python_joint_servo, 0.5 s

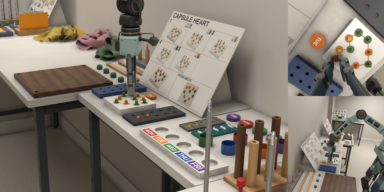R joints 9 57 11 85 -15 39 49, 594 -15 47, 1 -1 -100, -64 -77 0, 16. Torso joints 437. Base. Camera -197 -1340 535, 51 80 -32, 84 -54 0
arm.servo_j([0.150, 0.998, 0.188, 1.486, -0.264, 0.677, 0.855])
arm.gripper.move(0.016)
torso.move(0.437)
base.move(0.000, 0.000, 0.000)

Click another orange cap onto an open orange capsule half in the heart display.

arm.servo_j([0.184, 0.953, 0.194, 1.515, -0.257, 0.693, 0.824])
